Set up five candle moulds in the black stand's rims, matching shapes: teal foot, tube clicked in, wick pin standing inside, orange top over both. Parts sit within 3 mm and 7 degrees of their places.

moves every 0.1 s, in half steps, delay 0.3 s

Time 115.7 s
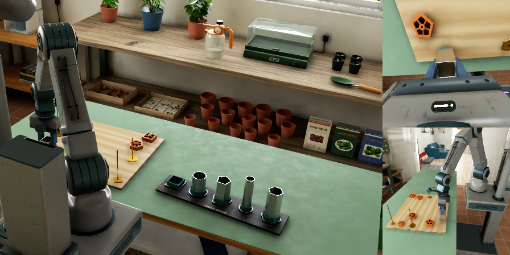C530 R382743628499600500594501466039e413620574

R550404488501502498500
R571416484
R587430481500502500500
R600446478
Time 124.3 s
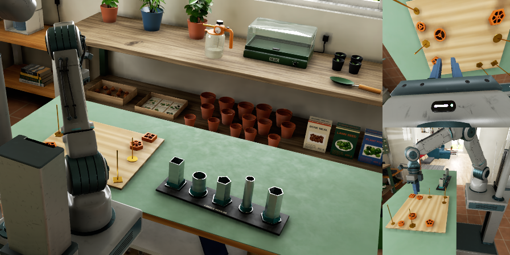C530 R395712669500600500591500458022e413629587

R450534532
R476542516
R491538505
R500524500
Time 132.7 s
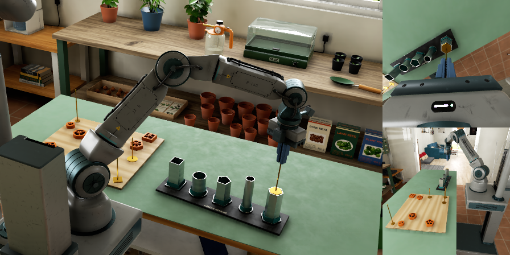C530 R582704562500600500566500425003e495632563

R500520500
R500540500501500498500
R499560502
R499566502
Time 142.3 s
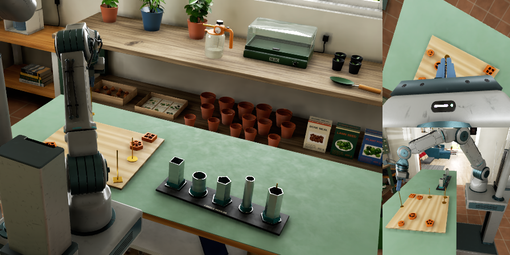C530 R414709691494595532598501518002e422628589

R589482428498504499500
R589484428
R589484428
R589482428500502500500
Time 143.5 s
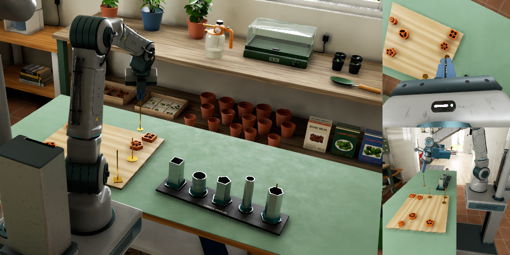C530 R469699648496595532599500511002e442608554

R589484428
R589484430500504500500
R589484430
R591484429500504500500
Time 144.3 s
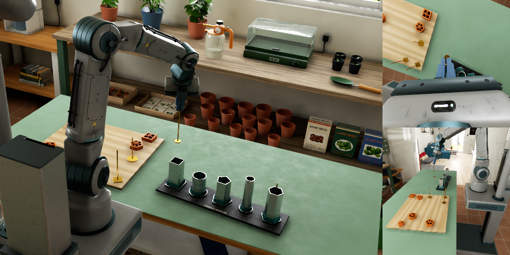C530 R506692618497595532600501507002e447606543

R589484428500504500500
R591484429e530508523
R589484428500504500500e534512527
R589484430
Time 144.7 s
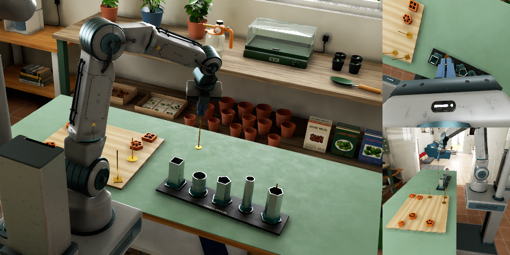C530 R524689604499595532600500505002e452607544

R589484428498504499500
R591484429500504500500
R589488430
R583494434501502498500
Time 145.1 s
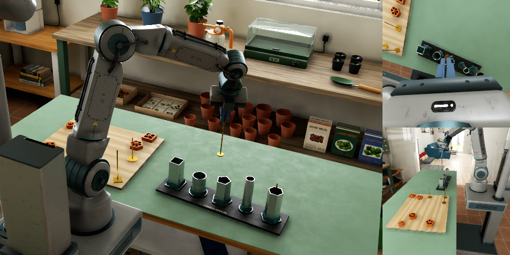C530 R543685590499595532600500503002e460610550

R567510447
R547526463500502500500
R525536480500502500500
R509534493
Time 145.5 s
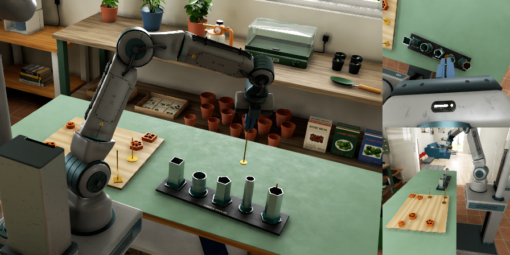C530 R559685576500595532600500501002e473615553

R501522498
hold
hold
hold
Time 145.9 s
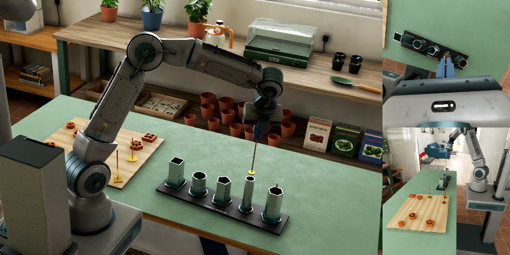C530 R563691574500595532600500500002e477617553

hold
R498502499498502499500
R497508497
R496510498
R498510499
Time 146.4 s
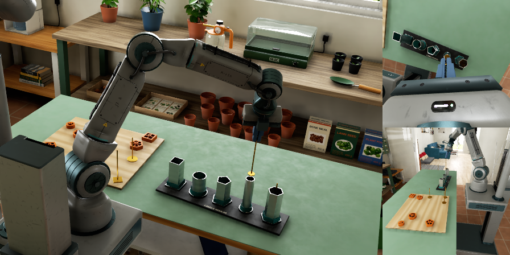C530 R563691574500595532600500500002e477617554

R498510499
R498510499
R501508498
R501508498
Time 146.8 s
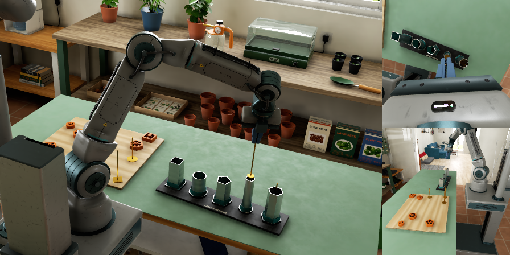C530 R562693574501595531600500500002e476617554

R500510500
R500510500
hold
R500502500
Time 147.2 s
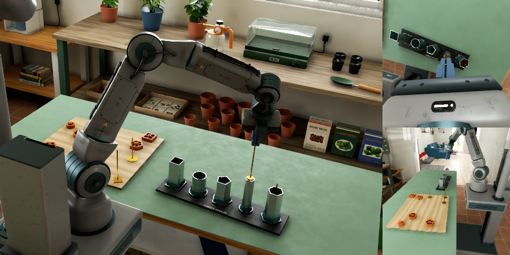C530 R562695573501595531600499500002e477617554

hold
hold
R500522500
R500546500
R500568500
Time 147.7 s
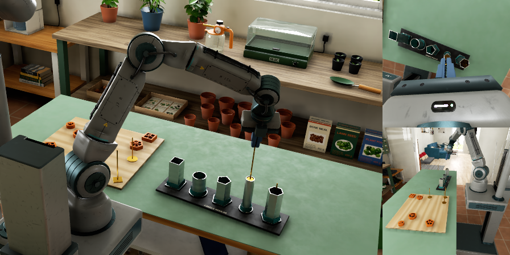C530 R562696573501595531600500500002e477617554

R499578502e522518520
R498582499e525520523
R500580500
R498572499
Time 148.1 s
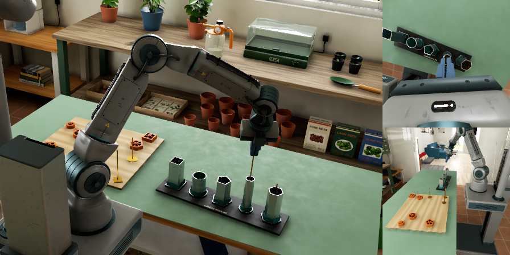C530 R562708573500595531600500500002e481620556

R498560499
R500538500
R500522500
hold
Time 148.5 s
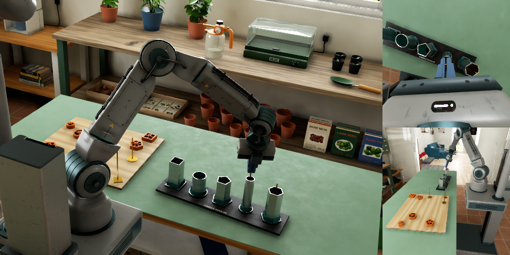C530 R562723574501595531600500500002e486624559

hold
hold
R500500500500500500512
hold
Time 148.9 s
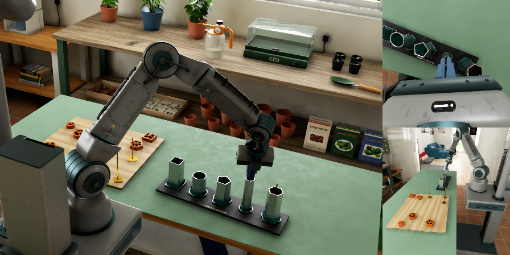C530 R562726574501595532600499500002e487624560

hold
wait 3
R500482500
R500462500
R495440502498500499500
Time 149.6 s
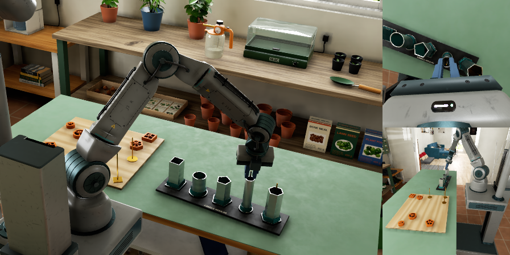C530 R562726574501595532600499500014e487624560

R485432505497500501508
R464438514497500501500
R440454521496500500500
R415474528494500500500
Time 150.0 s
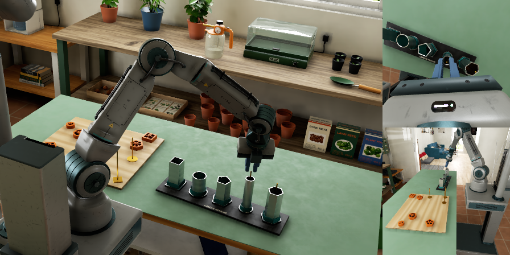C530 R561716574501595531600499499022e482621558

R400490533493500501500
R395502535493500501500
R393506534493500501500
R393506534493498501500
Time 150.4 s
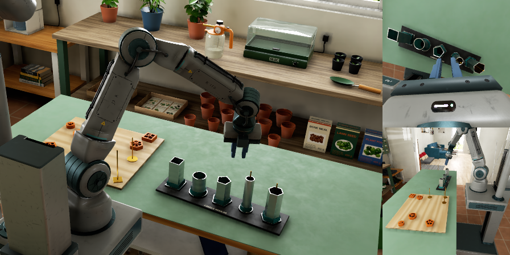C530 R545709579501596527600499499022e467613554

R391506534493498501500
R393508534491500501500
R393508534491500501500
R393508534493500501500
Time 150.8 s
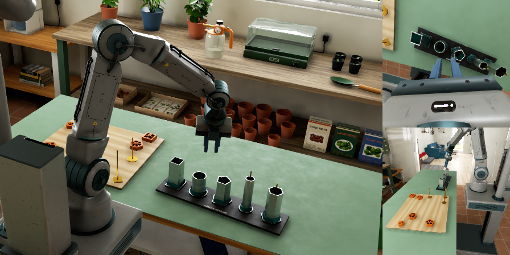C530 R524711586500597522600500500022e454607546

R392508532493500501500
R392506532493500501500
R392506532493500501500
R392506532493500501500
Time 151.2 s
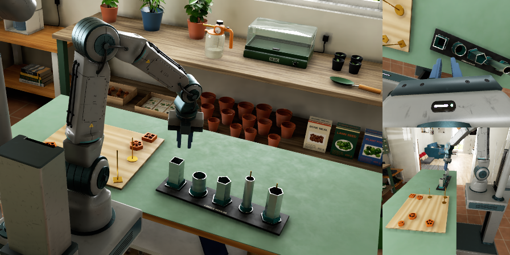C530 R501712593500599517600500499022e445605536

R392508532493500501500
R392508532493500501500
R392508532493500501500
R393508530491500501500
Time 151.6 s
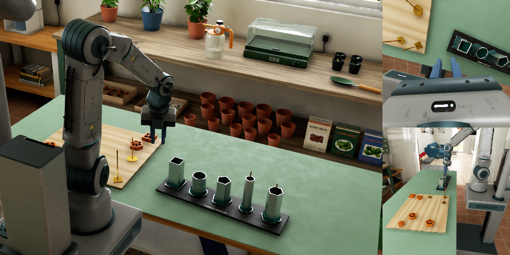C530 R479714599500599512600500499022e442605531

R393508530493500501500
R392506532493500501500
R392508532493500501500
R395512531493500501500
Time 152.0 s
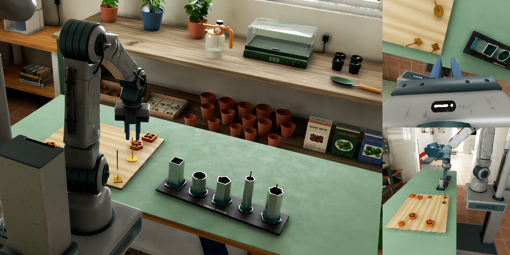C530 R457715606500600506600500499022e440605533

R403518527493500501500
R425530519
R449542514497500501500
R474546507
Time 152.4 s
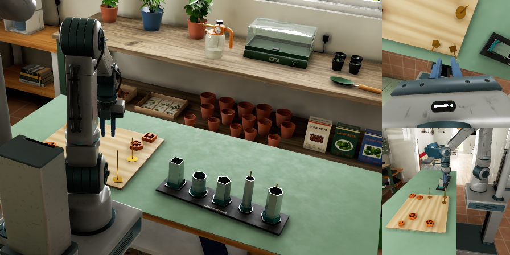C530 R436718612500600501600500499022e437605541

R490538503
R498522499
hold
hold
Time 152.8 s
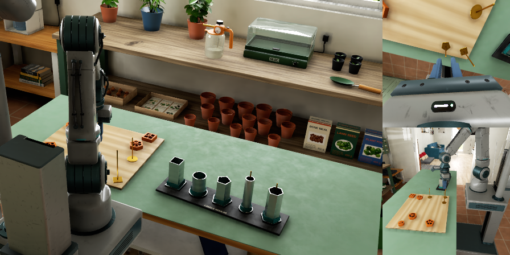C530 R429726614500600499600500499022e435607550

hold
R502516501e492504510
R502530501e489506521
R500540500500498500500
R500538500
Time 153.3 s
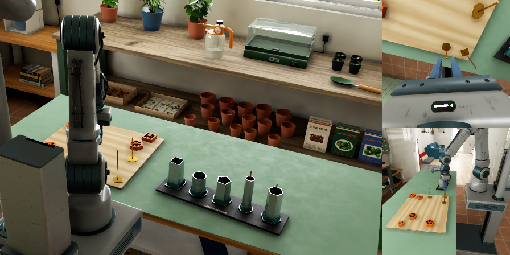C530 R429727613500600500600500499022e435607552

R501534498
R500524500
R500514500
R500506500502500501478
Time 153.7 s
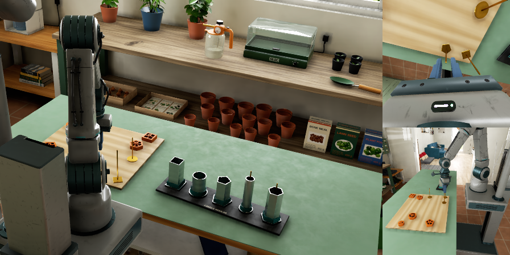C530 R429735614500600500600500500022e433609558

R501500498
hold
R500498500
hold
